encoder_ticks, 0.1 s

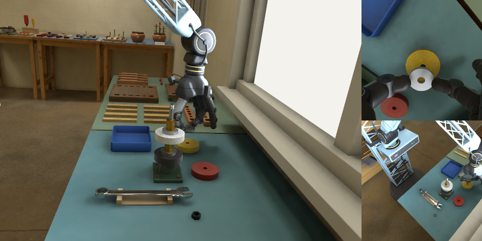R joints -7 42 8 90 -7 50 -22, 778 159 85, -1 0 -100, 77 64 -1, 32, tips 0 -29 159, 30 95 176, 0 26 160, -30 95 176. Torso joints 471. Camera 617 -749 441, 14 93 -34, 99 -12 8
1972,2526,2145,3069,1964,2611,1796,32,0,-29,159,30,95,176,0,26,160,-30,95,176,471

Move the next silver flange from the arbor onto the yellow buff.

1969,2549,2142,3073,1961,2580,1800,17,0,-20,154,30,94,176,0,12,154,-30,95,176,471
